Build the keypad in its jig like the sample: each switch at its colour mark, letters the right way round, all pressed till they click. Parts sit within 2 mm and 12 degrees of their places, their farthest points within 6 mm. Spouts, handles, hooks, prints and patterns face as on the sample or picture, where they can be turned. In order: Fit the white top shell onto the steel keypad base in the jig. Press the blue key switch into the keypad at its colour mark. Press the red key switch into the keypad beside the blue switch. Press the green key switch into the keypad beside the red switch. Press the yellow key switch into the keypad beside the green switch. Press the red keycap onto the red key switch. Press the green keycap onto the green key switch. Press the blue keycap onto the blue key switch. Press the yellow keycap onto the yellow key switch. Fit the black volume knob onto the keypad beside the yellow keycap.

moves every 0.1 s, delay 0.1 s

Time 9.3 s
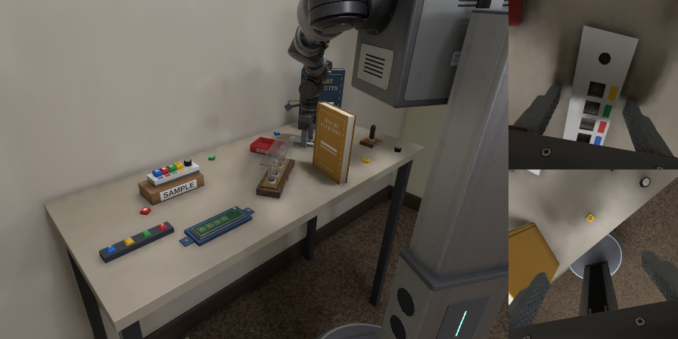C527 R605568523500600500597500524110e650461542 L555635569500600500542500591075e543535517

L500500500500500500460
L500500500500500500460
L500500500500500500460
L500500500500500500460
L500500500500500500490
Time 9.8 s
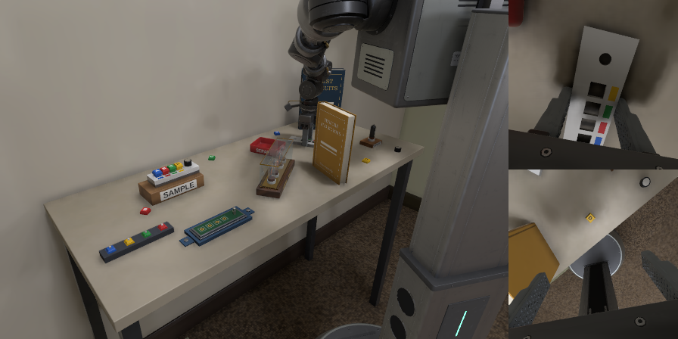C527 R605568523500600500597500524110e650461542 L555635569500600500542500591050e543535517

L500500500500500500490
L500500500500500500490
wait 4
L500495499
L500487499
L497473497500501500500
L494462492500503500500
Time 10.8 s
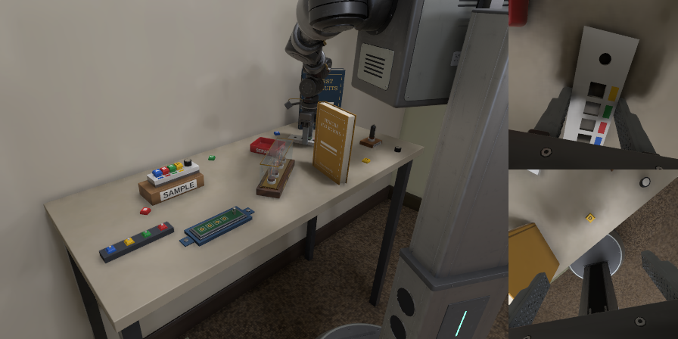C527 R605568523500600500597500524110e650461542 L555632569500600500542500591050e540534518

L484454482500508500500
L476453471499514499500
L467453459499519499500
L462453451499522500500
L460462447499524500500
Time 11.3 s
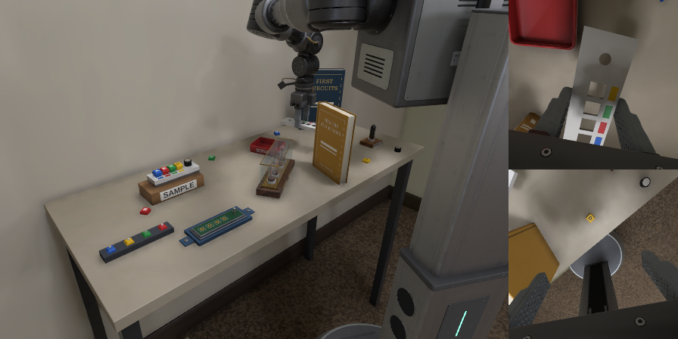C527 R605568523500600500597500524110e650461542 L545610557500600501559499580050e512517517

L460474445499525500500
L460487444499525500500
L461495444499525500500
L462500443498525500500
L463501442499525500500e457494461
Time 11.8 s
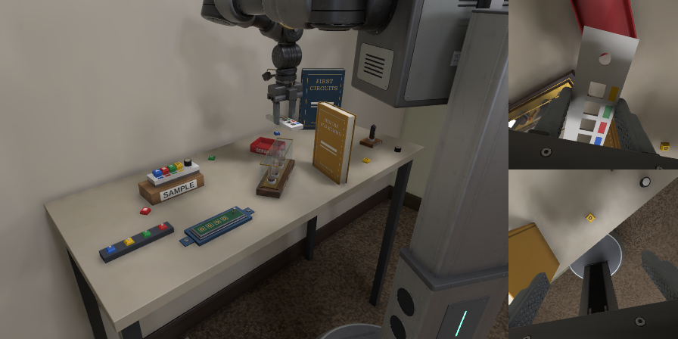C527 R605568523500600500597500524110e650461542 L526601530500600501587499549050e482507502

L465501443499524500500
L466500442499524500500
L467500442499524500500
L468500442500524500500
L469501442500524500500
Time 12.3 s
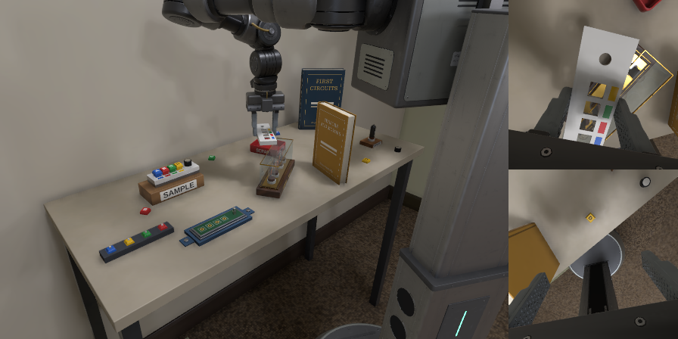C527 R605568523500600500597500524110e650461542 L509601502500600500600500510050e462506480

L470501440499525500500
L471500440499525501500
L472499440500524501500
L473500440500524500500
L474501439500524500500
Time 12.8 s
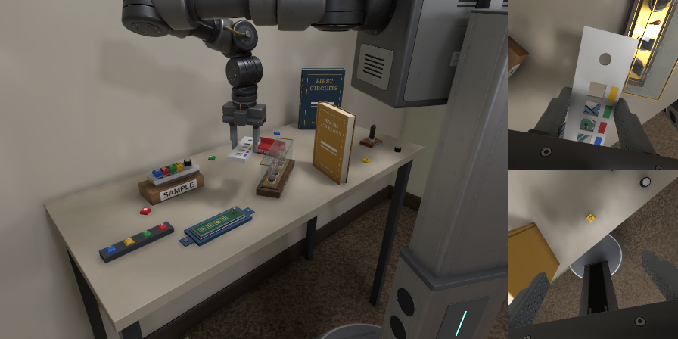C527 R605568523500600500597500524110e650461542 L495601472500600501595500469050e449507448

L475509439500524500500
L475519438500524500500
L478532442499523500500
L481542447500522500500
L485546461500517501500e505497481
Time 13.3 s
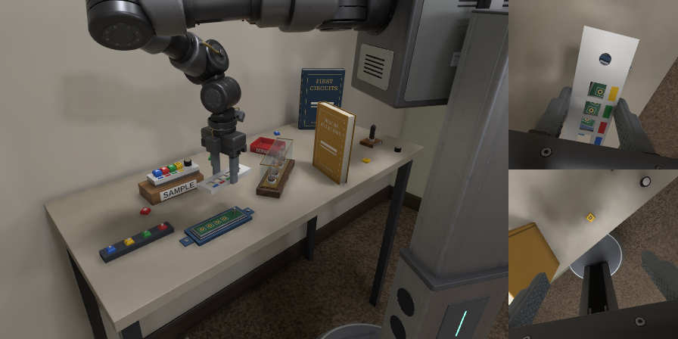C527 R605568523500600500597500524110e650461542 L484610443500600500575500434050e449507406

L489546475500511501500e498502506
L495537489e495508519
L499524497501502500500e497509515
L501511500e498505508
hold
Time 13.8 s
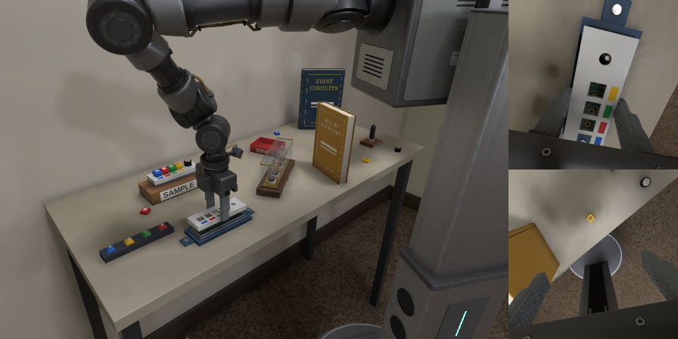C527 R605568523500600500597500524110e650461542 L480628433500600500566500425050e449509406

hold
hold
hold
hold
hold
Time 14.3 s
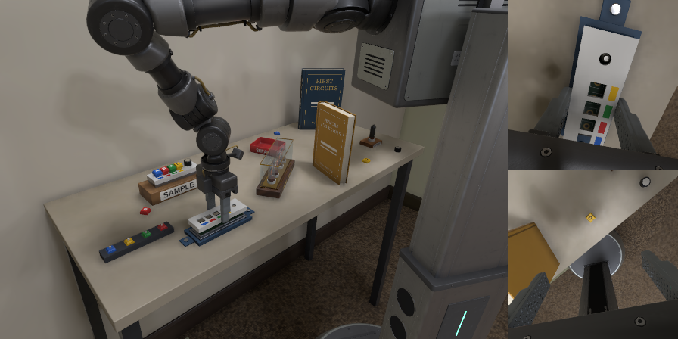C527 R605568523500600500597500524110e650461542 L481628433500600500566501425050e449509407

L500499501
hold
hold
hold
L501501499
L502502498
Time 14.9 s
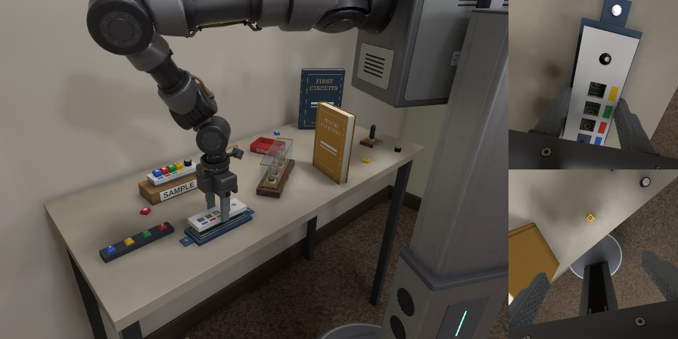C527 R605568523500600500597500524110e650461542 L481628434500600500566501425050e449509407

L502503497
L501505499
L500507500
L500508501
L500508500
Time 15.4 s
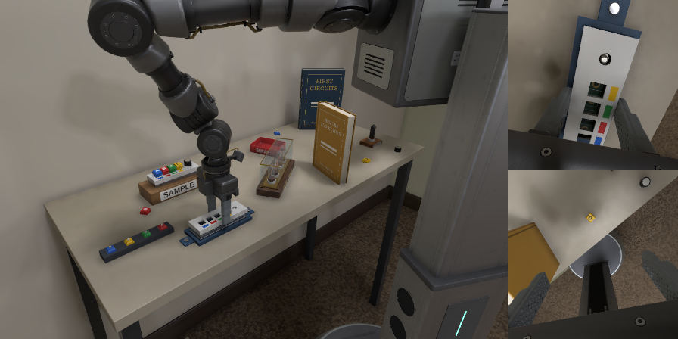C527 R605568523500600500597500524110e650461542 L481630433500600500566500425050e449510408

L500508500
L500508500
L500508500e501506503
L500508500
hold
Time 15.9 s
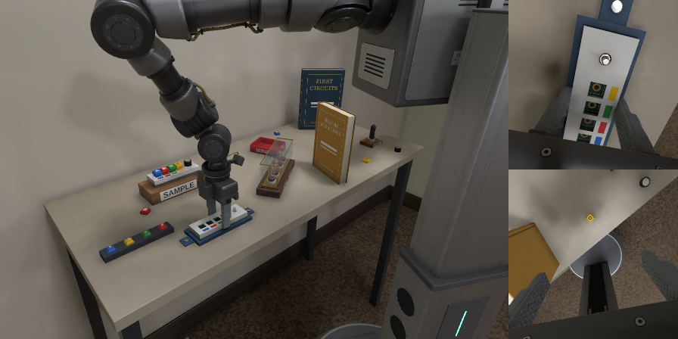C527 R605568523500600500597500524110e650461542 L481632433500600500566500425050e448512410

hold
hold
hold
L500504500
L500501500500500500511
L500500500
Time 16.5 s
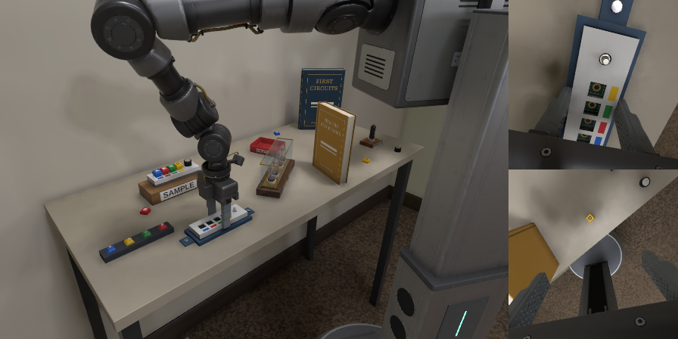C527 R605568523500600500597500524110e650461542 L481632433500600500566500425050e449512410

hold
hold
hold
hold
hold
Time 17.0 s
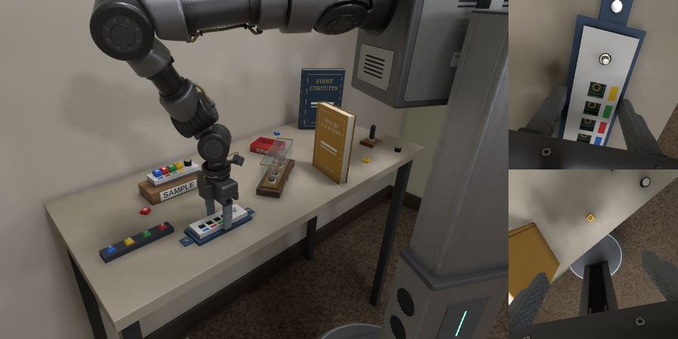C527 R605568523500600500597500524110e650461542 L481632433500600500566500425061e449512410

hold
hold
L501494500
L501487499500499500460
L500475499500499500460
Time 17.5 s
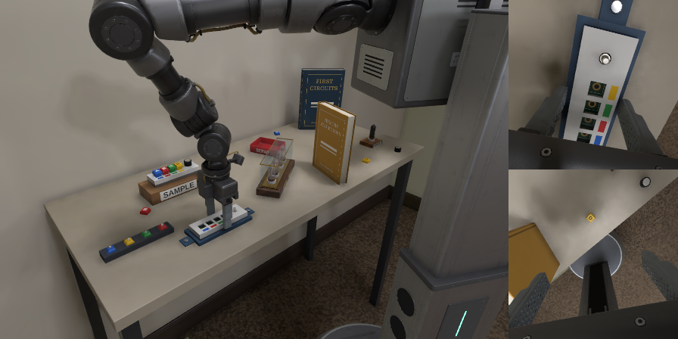C527 R605568523500600500597500524110e650461542 L481631433500600500566500425061e449512409

L498468499500497500460
L494473497500490500463
L488484495500481500500
L481494491500470500500
L475498489500463500500
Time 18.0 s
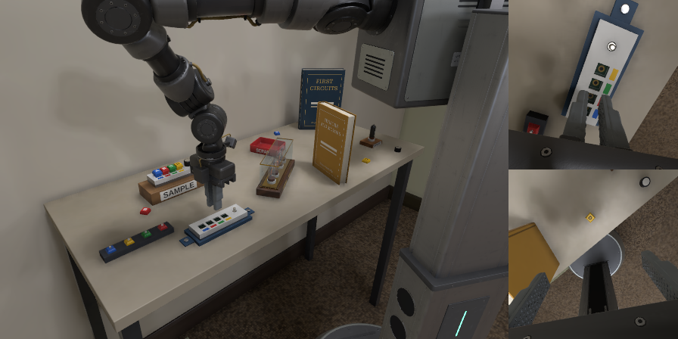C527 R605568523500600500597500524110e650461542 L478620432500600500578500438011e451504399

L472500487500459500500
L472500487500457500500
L473500487500457500500
L473500488500457500500
L472500487500457500500
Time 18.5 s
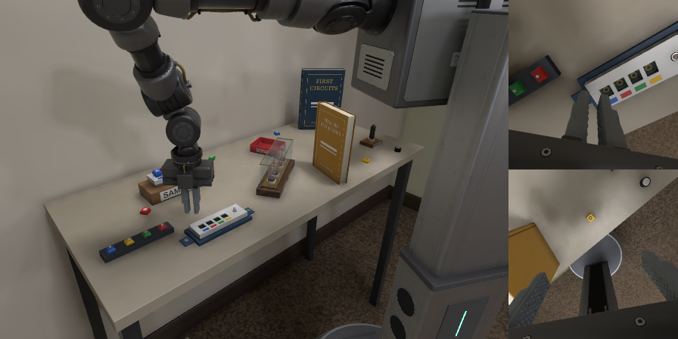C527 R605568523500600500597500524110e650461542 L465620425500600500600500503011e453498393

L472500488500457500500e505497488
L472500487500458500500
L473500488500458500500
L473499486500458500500
L472499487500457501500
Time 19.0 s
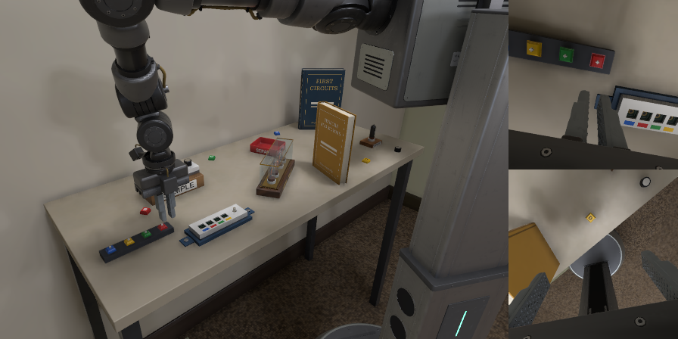C527 R605568523500600500597500524110e650461542 L451620419501600500572500569011e455496388

L472500488500457501500e503502493
L473500488500457500500
L473500488500458500500
L472500486499457500500
L472500488500457500500
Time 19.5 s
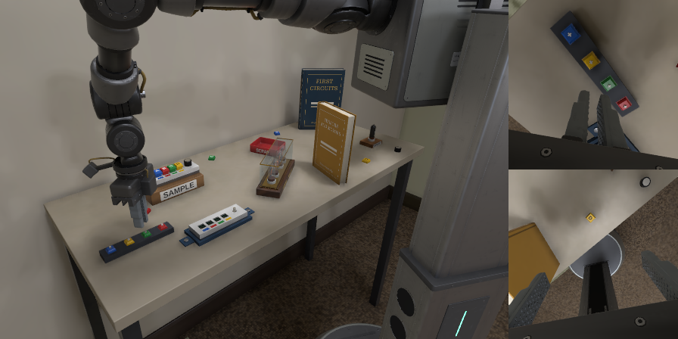C527 R605568523500600500597500524110e650461542 L437620412500600500508500600011e456497386

L473500488500457500500e500507499
L474500488500459500500e500509499
L476500489500463500500
L482503491500472500500
L488507495500482501500
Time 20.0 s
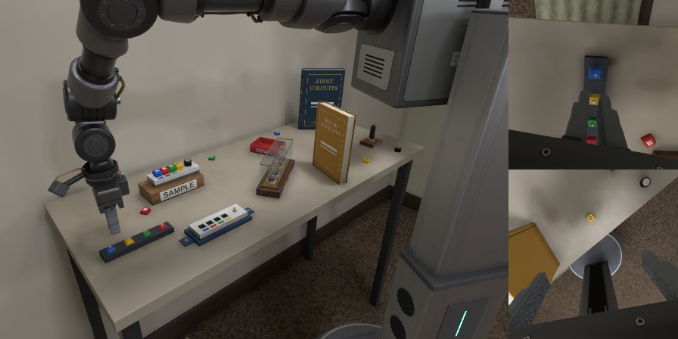C527 R605568523500600500597500524110e650461542 L425620406501600500443500582011e456500386

L495511498499491501500
L499513499
L500509500500500500500
L500504500
hold
